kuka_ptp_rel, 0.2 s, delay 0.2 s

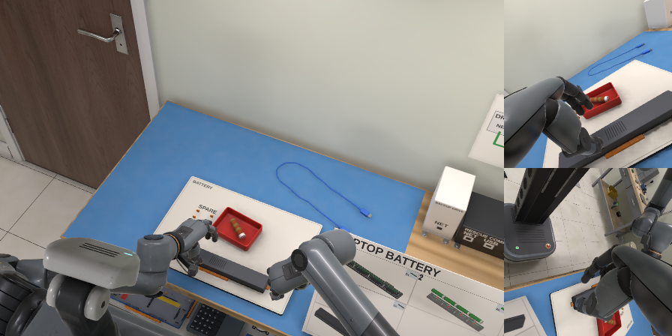R joints 32 82 -33 132 107 -70 -81, 430 -188 185, 31 2 -95, -57 80 -17, 13, tips 17 26 123, 25 67 125, 6 44 75, -13 40 66. L joints 20 46 -59 126 -6 -67 78, 496 57 105, 21 -16 -97, -98 4 -22, 50, tips 17 -13 124, 27 -80 125, 6 -80 124, -13 -40 66. Torso joints 692. Base. Camera -197 -337 1409, 59 23 -78, 38 -92 2

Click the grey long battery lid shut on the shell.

R: PTP_REL {A1 -0.01, A2 -0.04, A3 -0.07, A4 0.04, A5 -0.11, A6 0.04, A7 0.05}
R: GRIP(13.1)
L: PTP_REL {A1 -9.74, A2 4.68, A3 5.28, A4 0.92, A5 -13.05, A6 10.41, A7 8.53}
L: GRIP(49.9)
